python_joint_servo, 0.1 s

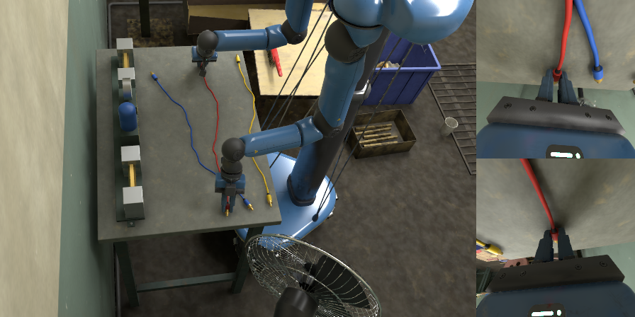R joints -1 -12 103 -25 -92 92, 358 -302 22, 0 -42 -91, 100 -2 0, 15. L joints 10 -14 104 -24 -82 72, 356 353 19, 7 42 -91, -99 17 0, 15. Torso joints 804. Base. Camera 598 1066 1439, -18 -53 -83, -98 16 11
right.servo_j([-0.023, -0.209, 1.800, -0.431, -1.604, 1.599])
right.gripper.move(0.015)
left.servo_j([0.170, -0.249, 1.822, -0.416, -1.435, 1.259])
left.gripper.move(0.015)
torso.move(0.804)
base.move(0.000, 0.000, 0.000)

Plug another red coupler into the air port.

right.servo_j([-0.060, -0.211, 1.879, -0.433, -1.667, 1.553])
right.gripper.move(0.000)
left.servo_j([0.173, -0.256, 1.887, -0.404, -1.462, 1.176])
left.gripper.move(0.000)
